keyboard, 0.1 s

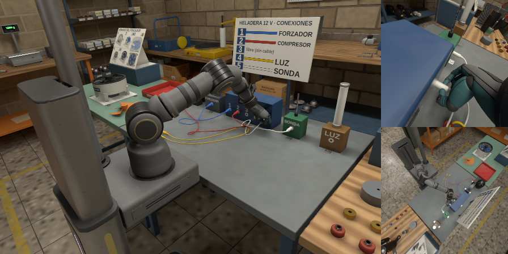R 283 537 1030, 16 91 39, 63 21 -75, 2, tips 14 28 90, 15 48 91, 5 38 52. Base. Camera 573, -4 46 89, 100 9 0

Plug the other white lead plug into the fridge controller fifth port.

> z2 thumb 0 -1 0 index 0 1 0
